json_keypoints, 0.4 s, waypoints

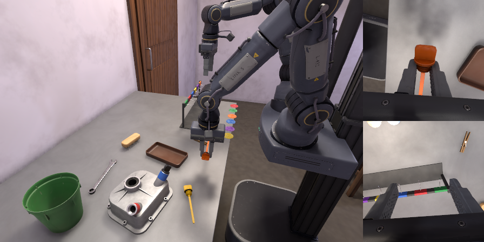R 444 27 290, -1 2 -100, -1 100 2, 75. L 353 345 79, 0 -3 -100, 99 17 0, 18. Camera 232 884 532, 32 -80 -50, -93 -37 -1
{"right": {"points": [445.0, 24.2, 409.5, 444.6, -20.4, 288.5, 443.8, 74.0, 290.6]}, "left": {"points": [352.6, 349.1, 198.7, 371.9, 348.4, 78.7, 334.1, 341.8, 78.8]}}

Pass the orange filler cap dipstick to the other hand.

{"right": {"points": [444.1, 44.3, 413.5, 442.3, 35.7, 291.2, 440.7, 85.5, 298.1]}, "left": {"points": [362.3, 351.9, 250.3, 374.3, 330.9, 132.4, 355.5, 337.5, 131.0]}}
